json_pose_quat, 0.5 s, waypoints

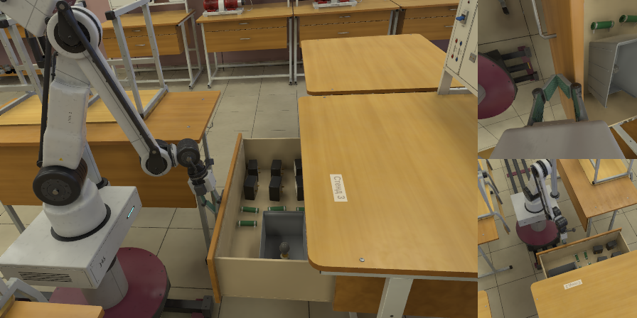R 463 122 599, 24 0 -97, 97 1 24, 0. Camera 725 -755 1389, -15 83 -54, 99 12 -9
{"arm": {"position": [0.463, 0.122, 0.599], "rotation": [0.085, 0.700, 0.704, 0.085], "gripper": 0.000}}

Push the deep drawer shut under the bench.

{"arm": {"position": [0.572, 0.123, 0.595], "rotation": [0.146, 0.690, 0.694, 0.147]}}
